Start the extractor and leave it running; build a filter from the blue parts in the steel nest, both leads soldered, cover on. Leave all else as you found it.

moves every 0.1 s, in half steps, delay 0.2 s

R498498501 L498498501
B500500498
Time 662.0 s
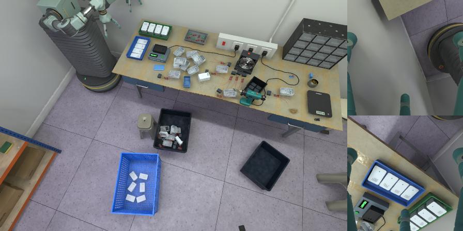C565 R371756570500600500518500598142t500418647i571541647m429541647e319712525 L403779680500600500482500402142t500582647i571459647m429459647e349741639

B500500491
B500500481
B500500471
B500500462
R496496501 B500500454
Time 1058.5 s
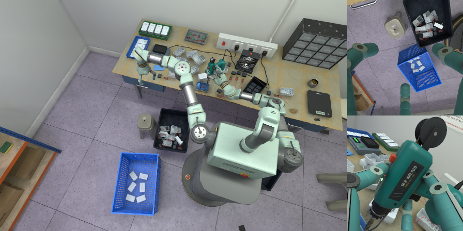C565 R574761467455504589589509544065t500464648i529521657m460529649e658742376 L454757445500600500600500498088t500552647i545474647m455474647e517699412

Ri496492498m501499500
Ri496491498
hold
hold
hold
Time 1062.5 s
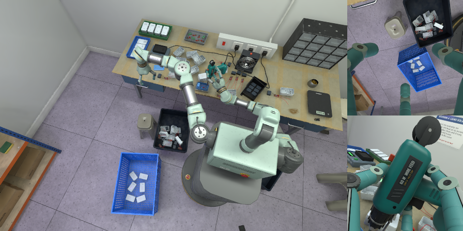C565 R573765464458483589589510544066t500464649i529522655m460529649e653757371 L454757445500600500600500498088t500552647i545474647m455474647e517699412

hold
hold
hold
hold
hold
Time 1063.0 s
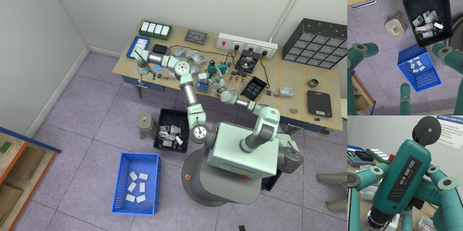C565 R573765464458483589589510544066t500464649i529522655m460529649e653757371 L454757445500600500600500498088t500552647i545474647m455474647e517699412

hold
hold
hold
hold
hold
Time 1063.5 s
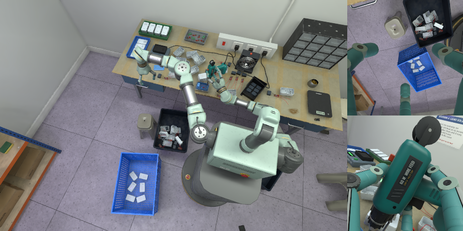C565 R573765464458483589589510544066t500464649i529522655m460529649e653757371 L454757445500600500600500498088t500552647i545474647m455474647e517699412

hold
hold
hold
hold
hold
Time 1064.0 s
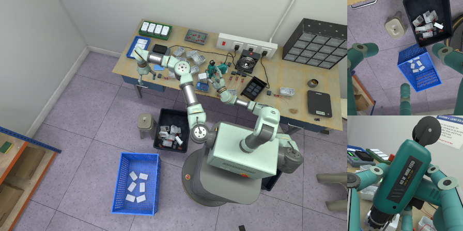C565 R573765464458483589589510544066t500464649i529522655m460529649e653757371 L454757445500600500600500498088t500552647i545474647m455474647e517699412

hold
hold
hold
hold
hold
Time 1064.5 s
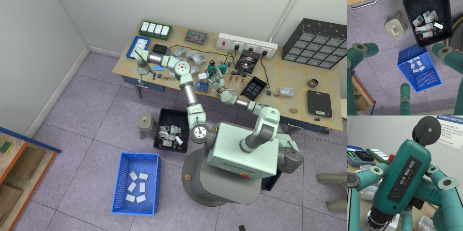C565 R573765464458483589589510544066t500464649i529522655m460529649e653757371 L454757445500600500600500498088t500552647i545474647m455474647e517699412

hold
hold
hold
hold
hold
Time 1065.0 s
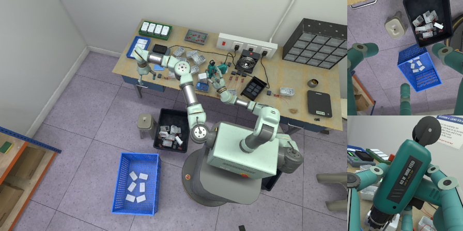C565 R573765464458483589589510544066t500464649i529522655m460529649e653757371 L454757445500600500600500498088t500552647i545474647m455474647e517699412

hold
hold
R501492497
R501486497
R501478497
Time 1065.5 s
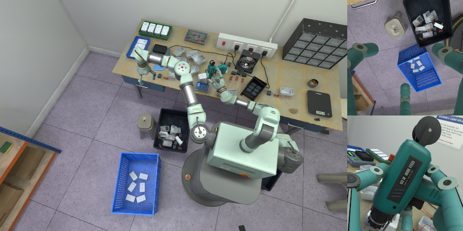C565 R573765464458483589589510544066t500464649i529522655m460529649e653757371 L454757445500600500600500498088t500552647i545474647m455474647e517699412

R501470497500500500500
R501456497499502503500
R503440497498504505500
R507422495495506510500
R511408494494510513500
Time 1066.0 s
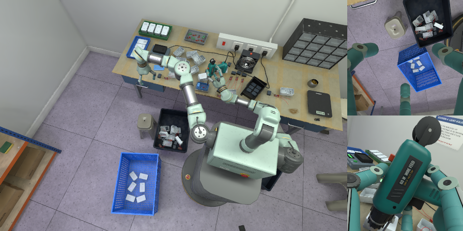C565 R573759465459483590589512543066t500464649i529522655m460529649e654755372 L454757445500600500600500498088t500552647i545474647m455474647e517699412

R517398487493512520500
R525394482492516524500
R533394475490520530500
R543398471487522535500
R549406466488524537500
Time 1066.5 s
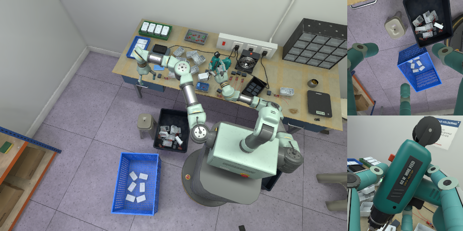C565 R577741463470483594590527534066t500464649i529522655m460529649e657750373 L454757445500600500600500498088t500552647i545474647m455474647e517699412

R559416463490524540500
R564430459492526541500
R569440455493526543500
R570452454495528543500
R574462453497528542500
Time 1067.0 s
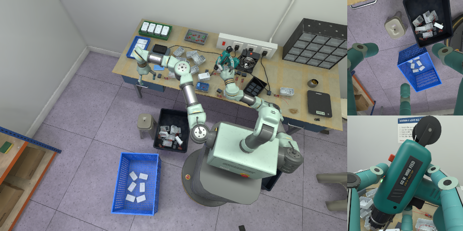C565 R589725456490485598583553516066t500464649i530522655m460529649e656755372 L454757445500600500600500498088t500552647i545474647m455474647e517699412

R576474452501528542500
R580482451503530542500
R582488450505530543500
R582492450505530543500
R583494449505530543500
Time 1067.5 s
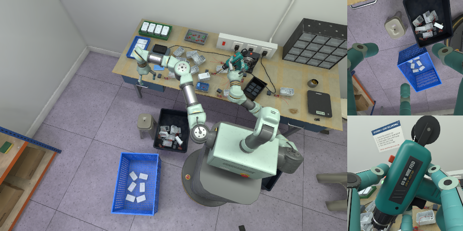C565 R604720447513486598566575501065t500466648i530522655m460529649e651766366 L454757445500600500600500498088t500552647i545474647m455474647e517699412

R583496449505530543500
R582498450505530543500
R582502452505528541500
R579512453505528541500
R577524454506526538500
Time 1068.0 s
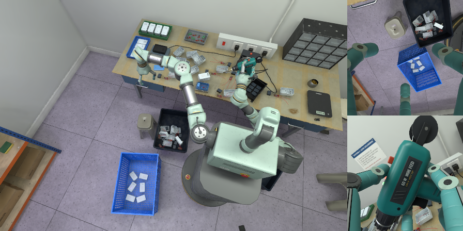C565 R621720438536491593540591494065t500466648i531521655m460529649e644775360 L454757445500600500600500498088t500552647i545474647m455474647e517699412

R571542456506526534500
R568558459508524531500
R564578461508522527500
R561594464509520524500
R554606467508518521500
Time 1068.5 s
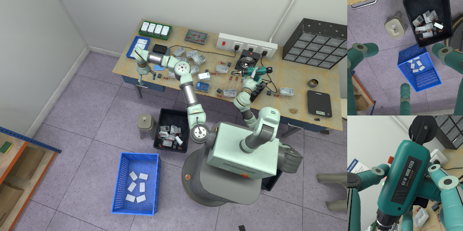C565 R634728430551497586518598493065t500466648i532521655m460530649e640782353 L454757445500600500600500498088t500552647i545474647m455474647e517699412

R549614471509516518500e531550429
R540614474508514514500m501497500e534544432
R535610478507512512500m501496500e539534440
R525604482504508509500m501494500e534526449
R520596486503506507500m501493500e534518459
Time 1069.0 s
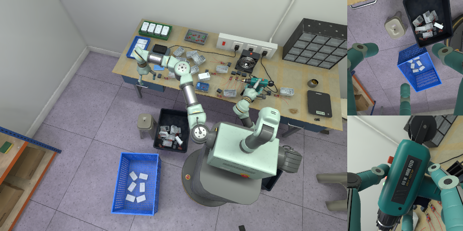C565 R645752424562500579503600498065t500466648i533520655m460530649e646795336 L454757445500600500600500498088t500552647i545474647m455474647e517699412

R514582491m501492500e527512469
R509568495i499492499m502493500e521508477
R503552497e516504485
R501540497e514502492
R501524497e510500498
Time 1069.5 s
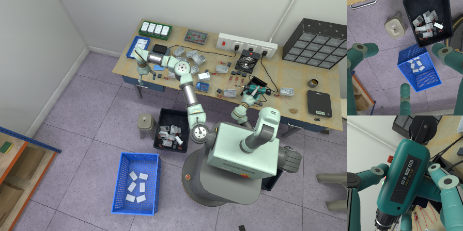C565 R648769423564501577500600499065t500465648i533520655m460527649e652798329 L454757445500600500600500498088t500552647i545474647m455474647e517699412

R501512497e505498502
R501504497
hold
hold
hold
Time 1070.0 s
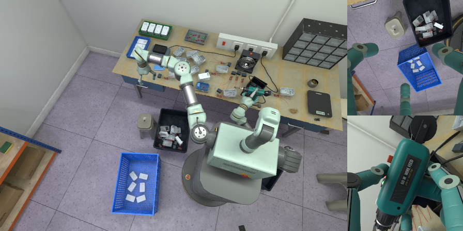C565 R648773423564501577500600499065t500465648i533519655m460527649e653798328 L454757445500600500600500498088t500552647i545474647m455474647e517699412

hold
hold
hold
R501498497
hold
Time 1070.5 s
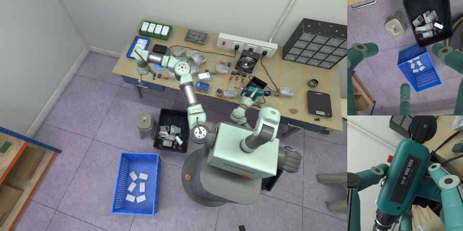C565 R648773423564501577500600499065t500465648i533519655m460527649e653798328 L454757445500600500600500498088t500552647i545474647m455474647e517699412

hold
hold
hold
hold
hold
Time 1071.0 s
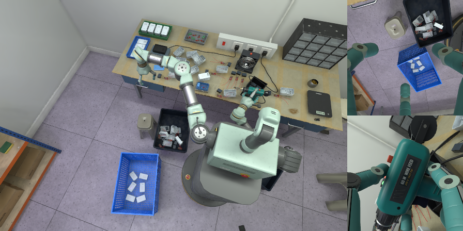C565 R648773423564501577500600499065t500465648i533519655m460527649e653798328 L454757445500600500600500498088t500552647i545474647m455474647e517699412

hold
hold
hold
hold
hold
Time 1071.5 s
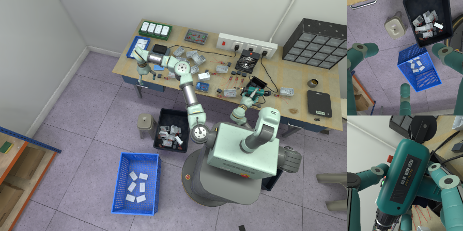C565 R648773423564501577500600499065t500465648i533519655m460527649e653798328 L454757445500600500600500498088t500552647i545474647m455474647e517699412

hold
hold
hold
hold
R501496497501500502500
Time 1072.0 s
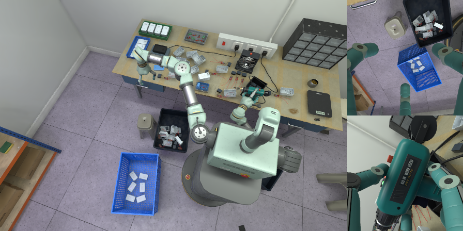C565 R648773423564501577500600499065t500465648i533519655m460527649e653798328 L454757445500600500600500498088t500552647i545474647m455474647e517699412

R502500499503500503500
R502506499507500506500
R500514500512502510500
R500522500516502513500e499500498
R500530500516502513500e502500499
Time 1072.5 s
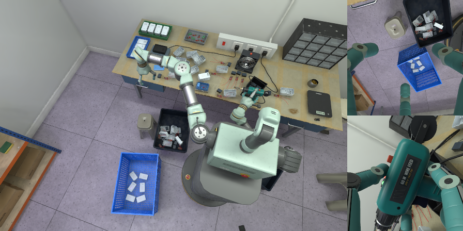C565 R648774423564501577498600501065t500465648i533519655m460527649e653798328 L454757445500600500600500498088t500552647i545474647m455474647e517699412

R499534498512500510500e509498501
R501536497e508500499
R501534497e506500500
R501528497e505498502
R501522497e506496504
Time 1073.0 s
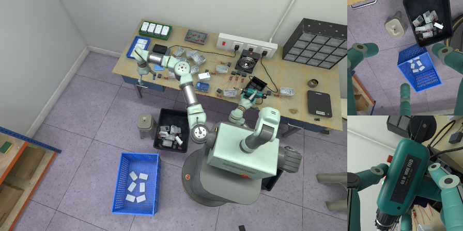C565 R647781423565499576491599509065t500465648i533519655m461527649e654798326 L454757445500600500600500498088t500552647i545474647m455474647e517699412

R501516497e504496505
R501514497e502498506
R501510497
R501506497
hold
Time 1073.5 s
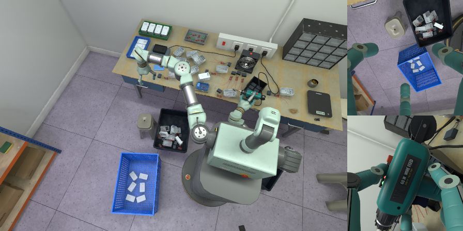C565 R647786423565499576491599509065t500465648i533519655m461527649e655798326 L454757445500600500600500498088t500552647i545474647m455474647e517699412

hold
hold
hold
hold
hold
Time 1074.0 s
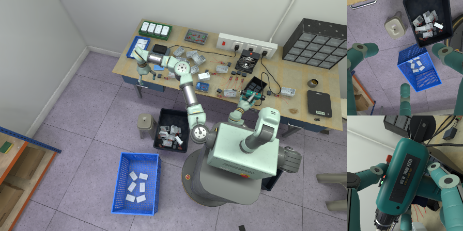C565 R647786423565499576491599509065t500464648i533518655m461526649e656798326 L454757445500600500600500498088t500552647i545474647m455474647e517699412

hold
hold
hold
hold
hold
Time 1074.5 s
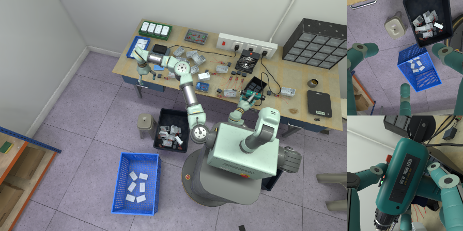C565 R647786423565499576491599509065t500463649i533518655m461526649e656798326 L454757445500600500600500498088t500552647i545474647m455474647e517699412

hold
hold
hold
hold
hold
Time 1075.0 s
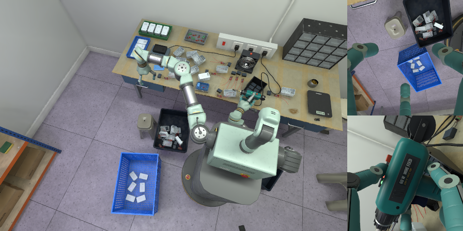C565 R647786423565499576491599509065t500463649i533518655m460525649e656798326 L454757445500600500600500498088t500552647i545474647m455474647e517699412

hold
hold
hold
R501498497498496501500
R502498495496492501500
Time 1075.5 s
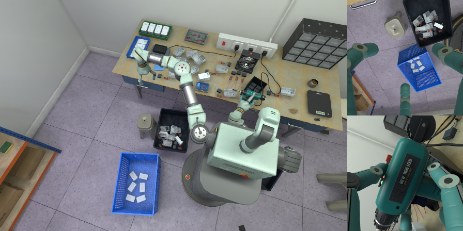C565 R647786423565499576491599509065t500463649i533518655m460525649e656798326 L454757445500600500600500498088t500552647i545474647m455474647e517699412

R502498495495488504500
R502498493493484505500
R502498493493482505500
R502498493491480504500m500503500
R502498493491480504500i504494499m500506500
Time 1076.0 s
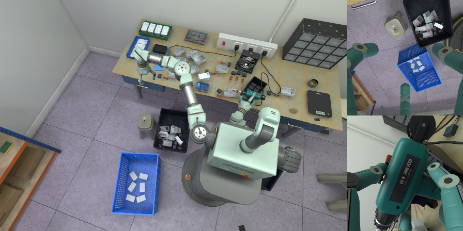C565 R647786423559502581489599506065t500463649i533517655m460525649e660798324 L454757445500600500600500498088t500552647i545474647m455474647e517699412

R502498493491480504500i508493498m501507499
R502498493491482505500i510493497
R502498495493482505500i510493497m500499500
R504498494493484503500m499497500
R504498494494486502500i505493497m499496500
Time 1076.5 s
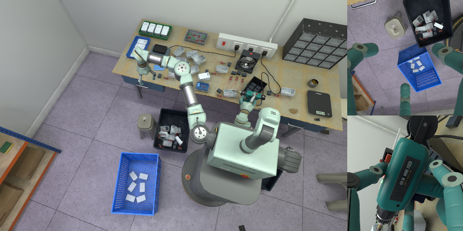C565 R647786422547508588486599499071t500463649i540516653m461532649e668797322 L454757445500600500600500498088t500552647i545474647m455474647e517699412

R502498495494490502500
hold
hold
hold
hold
